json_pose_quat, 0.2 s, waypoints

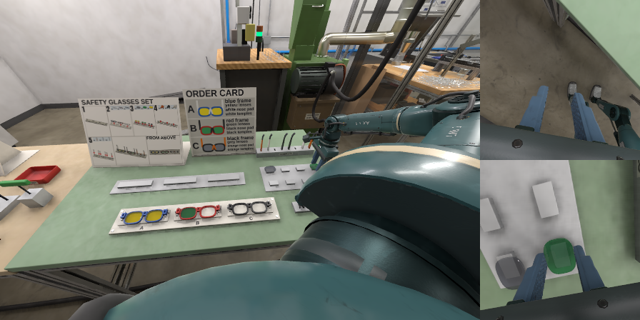R 274 -645 29, 2 2 -100, 82 -57 1, 37. L 461 324 131, 0 0 -100, -9 -100 0, 32. Base. Head -40 42. Camera 94 -53 525, 57 -47 -67, -64 -77 0
{"right": {"position": [0.274, -0.645, 0.029], "rotation": [0.001, -0.885, -0.465, -0.015], "gripper": 0.037}, "left": {"position": [0.461, 0.324, 0.131], "rotation": [0.002, 0.999, -0.044, 0.002], "gripper": 0.032}, "base": [0.000, 0.000, 0.000], "head": [-0.691, 0.734]}

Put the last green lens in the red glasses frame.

{"right": {"position": [0.275, -0.644, 0.037], "gripper": 0.031}, "left": {"position": [0.461, 0.325, 0.132], "rotation": [0.001, 0.999, -0.043, 0.001]}}
